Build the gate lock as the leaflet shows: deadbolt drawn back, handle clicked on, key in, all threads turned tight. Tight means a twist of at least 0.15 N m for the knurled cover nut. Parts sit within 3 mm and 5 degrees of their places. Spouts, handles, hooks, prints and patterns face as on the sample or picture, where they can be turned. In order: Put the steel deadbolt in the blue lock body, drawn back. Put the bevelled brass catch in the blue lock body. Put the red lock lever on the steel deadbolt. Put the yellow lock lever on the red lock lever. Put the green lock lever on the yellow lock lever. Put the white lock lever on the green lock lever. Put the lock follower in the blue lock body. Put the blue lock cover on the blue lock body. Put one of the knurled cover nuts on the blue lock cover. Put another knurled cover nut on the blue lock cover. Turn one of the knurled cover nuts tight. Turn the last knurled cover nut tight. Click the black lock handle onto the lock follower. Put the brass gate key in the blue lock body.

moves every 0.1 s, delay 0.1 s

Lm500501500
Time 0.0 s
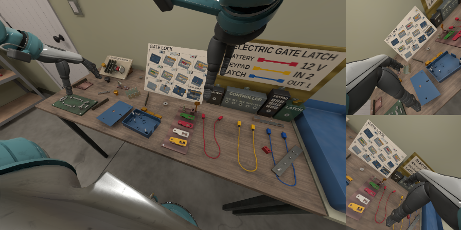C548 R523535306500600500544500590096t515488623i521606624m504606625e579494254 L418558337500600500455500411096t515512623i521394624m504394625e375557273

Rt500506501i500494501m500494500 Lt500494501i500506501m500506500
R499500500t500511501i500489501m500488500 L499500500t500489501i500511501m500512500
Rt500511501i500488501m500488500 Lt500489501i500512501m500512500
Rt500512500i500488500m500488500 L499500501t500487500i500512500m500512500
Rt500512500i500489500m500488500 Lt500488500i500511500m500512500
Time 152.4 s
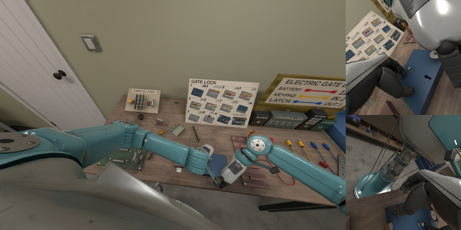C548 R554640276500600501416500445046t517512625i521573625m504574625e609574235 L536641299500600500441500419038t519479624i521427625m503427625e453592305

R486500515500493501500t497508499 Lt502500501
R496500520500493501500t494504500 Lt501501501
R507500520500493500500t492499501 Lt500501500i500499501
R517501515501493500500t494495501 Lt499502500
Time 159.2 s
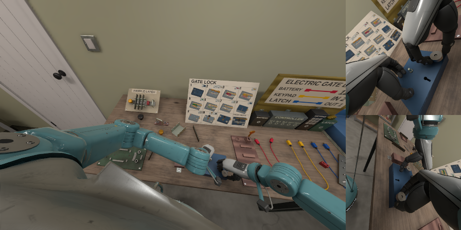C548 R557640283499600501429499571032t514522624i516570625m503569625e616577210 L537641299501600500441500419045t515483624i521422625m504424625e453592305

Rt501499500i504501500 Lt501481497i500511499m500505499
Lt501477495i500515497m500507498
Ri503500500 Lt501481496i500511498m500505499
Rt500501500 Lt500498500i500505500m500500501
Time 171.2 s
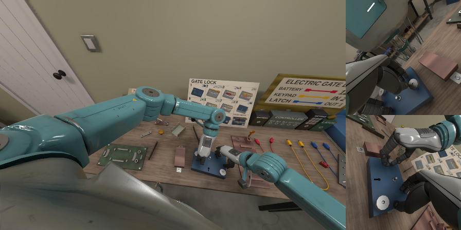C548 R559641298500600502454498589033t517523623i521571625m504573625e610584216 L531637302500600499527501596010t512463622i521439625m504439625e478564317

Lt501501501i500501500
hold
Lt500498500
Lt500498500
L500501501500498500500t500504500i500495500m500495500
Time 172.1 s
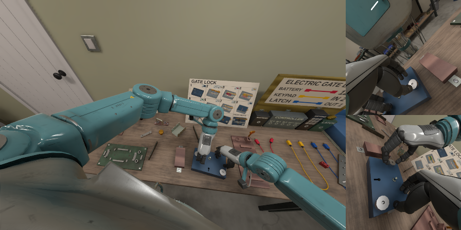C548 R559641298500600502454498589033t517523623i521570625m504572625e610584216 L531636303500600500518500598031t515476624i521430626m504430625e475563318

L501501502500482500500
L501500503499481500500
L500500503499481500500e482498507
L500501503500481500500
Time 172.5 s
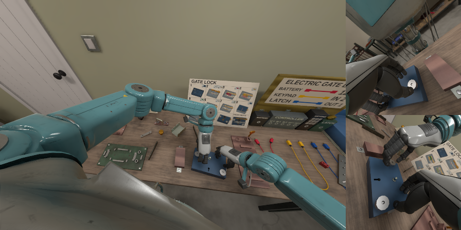C548 R559641298500600502454498589033t517523623i521570625m504572625e610584216 L531636304500600500493500600038t515479624i521426626m504427625e468563321

L500500503500482500500
L500500502500482500500
L500500502500481500500
L500501502500481500500
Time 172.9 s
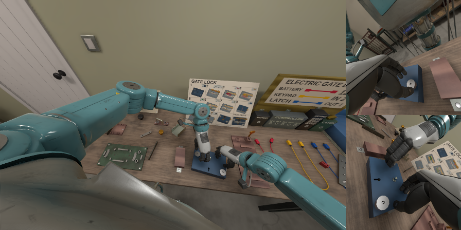C548 R559641298500600502454498589033t517523623i521570625m504572625e610584216 L531636305500600500466500594038t515479624i521426626m504427625e461563323

L500501503500482499500
L500501503500482499500e485495504
L500500503500481500500
L501500502500481500500
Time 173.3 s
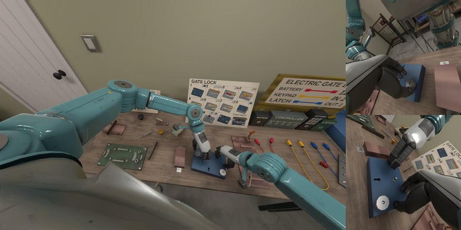C548 R559641298500600502454498589033t517523623i521570625m504572625e610584216 L531636305500600500443500582038t515479624i521426626m504427625e454562325

L500501502500482500500
L500501503500482500500
L500500503500482500500
L500502502500482500500
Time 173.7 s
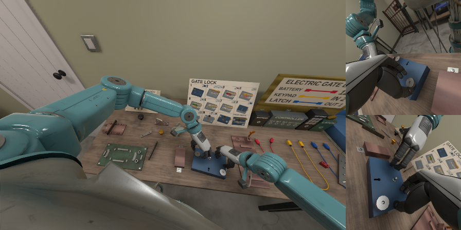C548 R559641298500600502454498589033t517523623i521570625m504572625e610584216 L530636306500600501423500564038t515480624i521426626m504427625e449559326

L501504501500484500500
L501508502499488500500e499496501
L500511502500494500500e501501500
L500511501500498500500e501504499
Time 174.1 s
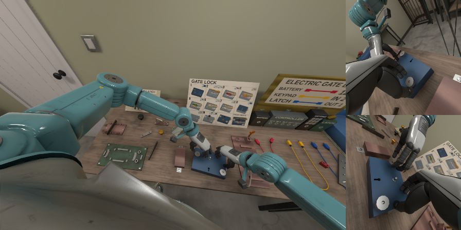C548 R559641298500600502454498589033t517523623i521570625m504572625e610584216 L530637307500600500411500545038t515480624i521426626m504427625e447557327

L500507500
hold
hold
L501501500500502500500t500497500i500502500m500502500
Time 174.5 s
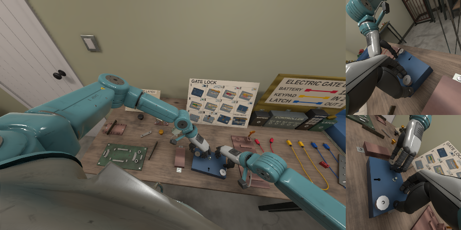C548 R559640298500600502454498589033t517523623i521570625m504572625e610584216 L530640307500600500410500543038t515480624i521426626m504427625e447558326

L501501499500503500500t500494500i500506500m500505500
L501501499500503500500m500505500
L501501499500504500500t500495500i500506500m500505500
L501501500500504500500t500496500i500506500m500505500
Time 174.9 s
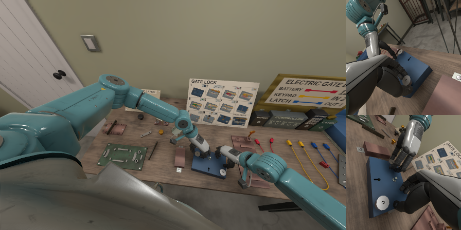C548 R559640298500600502454498589033t517523623i521570625m504572625e610584216 L530640306500600500412500547028t515474624i521432626m504431625e447559326

L501500500500504500500t500496500i500506500m500505500
L501500501500503500500t500501500i500506500m500505500
L501501501500506501500i500501500m500505500
L501501501500519501500m500505500
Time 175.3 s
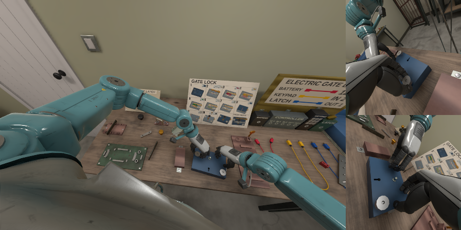C548 R559640298500600502454498589033t517523623i521570625m504572625e610584216 L530640306500600501414500551023t515474625i522436626m504437625e447560326

L501501501500534501500m500505500
L501501500500542500500m500506500
L501500499500542500500t500494499i499507498m500502499
L500500500499527500500t501483495i499515495m500504497e524501495
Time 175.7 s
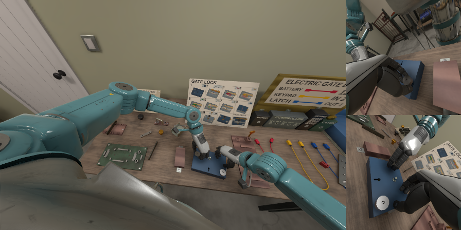C548 R559640298500600502454498589033t517523623i521570625m504572625e610584216 L531640306500600501447500585021t515474625i522434626m504443626e454564324

L500500500500511500500t502472491i499521493m500506496
L499500501t503471489i499522492m501508496
hold
Lt504472489i498523491
L499500500500504501500
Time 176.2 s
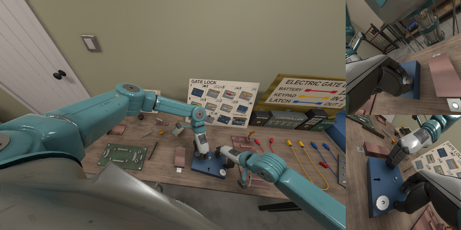C548 R558641298500600502454498589033t517523623i521570625m504572625e610584216 L531641306501600500462500592015t514470624i522436626m504444624e460565322

L498500500500512501500
L497500499500523501500
L497501499500536501500
L497500500500535501500
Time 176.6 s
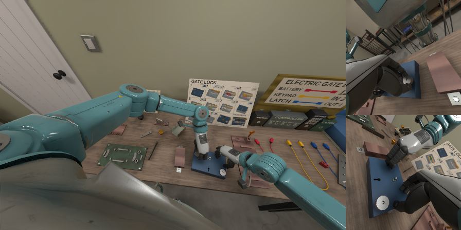C548 R558641298500600502454498589033t517523623i521570625m504572625e610584216 L531640306501600500484500599014t517470624i521436626m505445624e469565320

L497500500500521501500
L496500501t498472489i499525490m500502499
hold
hold
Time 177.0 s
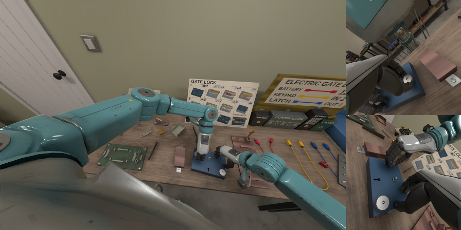C548 R558641298500600502454498589034t517523623i521571625m504572625e610584216 L531640306501600499509501600013t521470624i521435626m505448623e474565318

Lt496479493i499519494m500501500
Lt499493498i500507498m501500500
Lt500501500i500499500m500499500
Lt500501500m500498500
Lt500502500i500498500m500497500
Lt500502500i500498500m500496500
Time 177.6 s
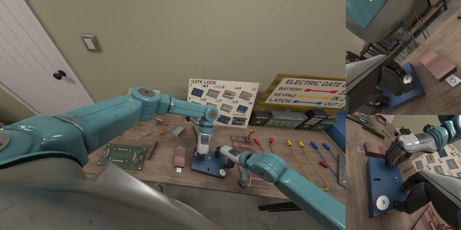C548 R558641298500600502454498589034t517523623i521571625m504572625e610584216 L531640306501600500510500600017t521472624i521433626m504447623e474565318

Lt499505499i500495499m500491500
Lt496510500i500493499m500482500
Lt496507500i500496499m501481500
Lt496503501m501485501
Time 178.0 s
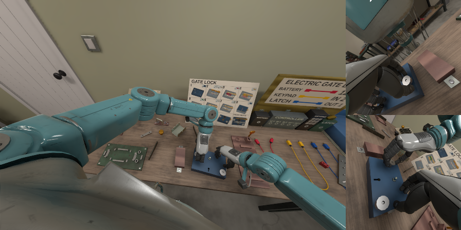C548 R559641298500600502454498589034t517523623i521570625m504572625e610584216 L530640306500600500510500599033t519479624i521428625m504433624e474565318

L501501501501496500500m500496501
L501501501501477500500t498498500m500502501e478498510
L500501501500457500500
L499501501500446499500e448497515
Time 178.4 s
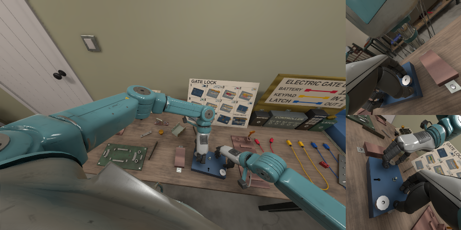C548 R558640298500600502454498589034t517523623i521570625m504572625e610584216 L530640306500600501489499599038t516479624i521427625m504426625e470565320

L500500500500444499500
L501499500499452499500e463489509
L501500500499461499500e478484508
L501501501500466499500
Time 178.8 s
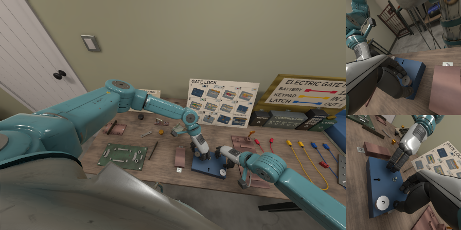C548 R559641298500600502454498589034t517523623i521570625m504572625e610584216 L530641306500600501426499568037t515479624i521427625m505427625e452562325

L501500500499474499500
L501499499499487500500
hold
hold
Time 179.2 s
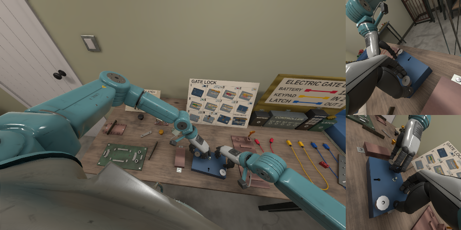C548 R559641298500600502454498589034t517523623i521570625m504572625e610584216 L530640306500600501410500543037t515479624i521427625m505427625e448557327

hold
L500501500500501500500t500496500i500504500m499504500
L499501499500503500500
L499500499500504500500t500496500i501504500m500504500
L500500500499504500500t500496500i501504500m500504500
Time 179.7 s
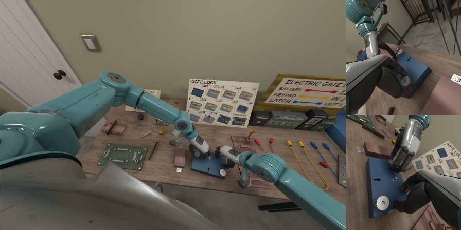C548 R559641298500600502454498589034t517523623i521570625m504572625e610584216 L529641305500600501411499546031t515476624i521430625m504430625e448557327

L501501501499503500500i500504500m500504500
L501501501500503500500t500496500i500504500m500504500
L501500500500504500500t500496500i500504500m500504500
L501500500500507500500t500501500i500502500m500504500
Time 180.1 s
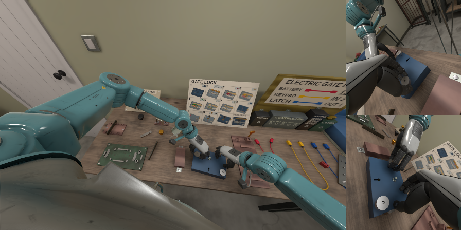C548 R559641298500600502454498589034t517523623i521570625m504572625e610584216 L529641305500600500413500549024t515473624i521434625m504434625e448558326

L500501501500519501500i500499500m500504500
L500501501500532501500t500493499i500504499m500501500
L500501501500539500500t502479494i499513496m500505498e524511494
L500501501500539500500t503468488i499522492m501509496
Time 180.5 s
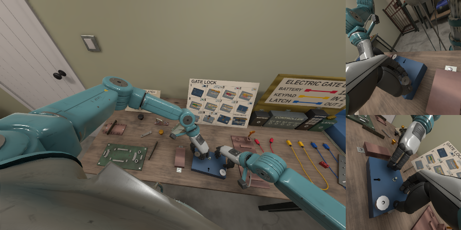C548 R558641298500600502454498589034t517523623i521570625m504572625e610584216 L529640306499600501428499570023t515473624i521434626m504437625e451561325

L500500500500526500500t502469487i499522492m501511495
L500500500t499476491i499518494m501509496
L501500501500502500500t499473489i498518493m501510495
Lt499470487i498520492m501511495
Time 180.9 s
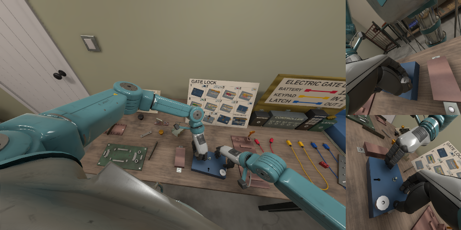C548 R558641298500600502454498589034t517523623i521570625m504572625e610584216 L529641306500600500459500591017t519469624i522437625m504437625e458564323

Lt499468486i499521492m501512495
L501500501500510500500
L501500501500529500500
L501500501500533500500t498469486e532500492
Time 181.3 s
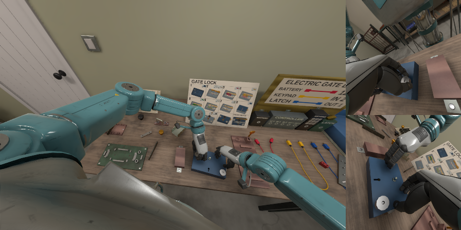C548 R559641298500600502454498589034t517523623i521570625m504572625e610584216 L529641306500600500468500595016t519468624i523437625m504437625e460564323

L501500501500520500500
hold
Lt494471486i496518492m502512494
hold
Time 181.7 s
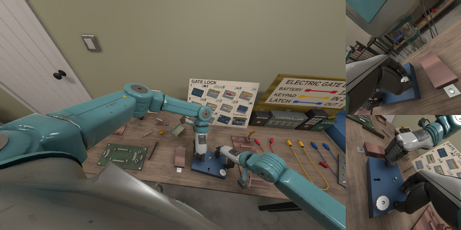C548 R559641298500600502454498589034t517523623i521570625m504572625e610584216 L529641306500600500493500600013t522467623i524440625m503437625e468564321

Rt498499501 Lt496478491i497513494m501510495
R503511495t498498501i500501500m500499500 Lt498493498i500505499m500504499
R503507495t498496501i500504500m500502500 L504500501t500501500i501500500m500501500
R503503495t498494501i500505500m500503500 Lt500502500i501499500m500499500
R503497496i500505501m500503500 L503499501t499502500i501499500m500498500
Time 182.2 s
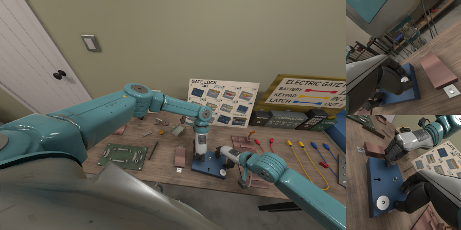C548 R559641297501600502454499589034t517524624i521571625m504573625e610584216 L529641305500600500493500600015t522467623i523438625m503436625e468564321

R502491497t498494501i500504501 L502495501t499502500i501498500m500498500
R500486500t499498500i500501500 L501490500t497506500i501495500m500494500
R500486500 L501487500t494511501i500490500m501492500
R500487500500497500500 L500488500500496500500t493511501i498490500
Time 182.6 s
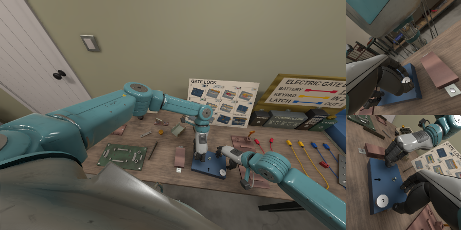C548 R559637296501600500454500589045t515517625i521577626m504576625e611583216 L529638305500600500493500600022t522471624i524435625m503433625e467563321

R500493499499480500500e510482511 L500493501500480500500t495506501i497494500
R500498500499463500500e511475520 L500497501500463500500e466494510
R501500501500454500500 L499500501500453500500
R500499501500451501500 L499501500500451500500
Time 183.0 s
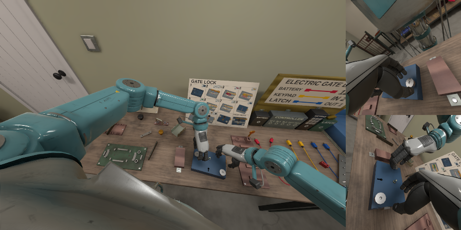C548 R559634296502600500433501574044t515517624i521576625m504576625e614576220 L529635306500600501467499594039t516480625i521426625m504427625e459560324

R500499500500455501500 L500500499500455500500e473484507
R499499501500463501500 L500499500500464499500e487477507
R500500500500470500500 L500500500499471499500
R500500500499473500500 L500501500499473500500e497485503
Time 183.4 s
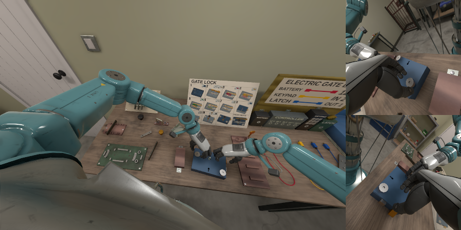C548 R559634296501600501402501521044t515517624i521576625m504576625e612573231 L529635306500600502418499557039t516480625i521426625m504426625e448554327

R500500500500477500500 L500500498499473500500e490502500
R499500500500486500500 L500500497499471500500e477529493
L500501499500468500500e472545487
L500500503501465500500
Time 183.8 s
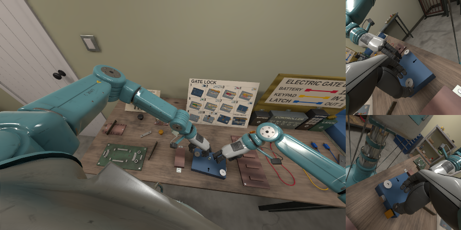C548 R559634296500600501401500490044t515517624i521576625m504576625e608572237 L529635305499600500403499523039t516480625i521426625m504426625e443555327

L501500502501458499500
R501501500500500500500 L501500502501451499500
L501499501501462499500
R500500500 L501499501501482499500
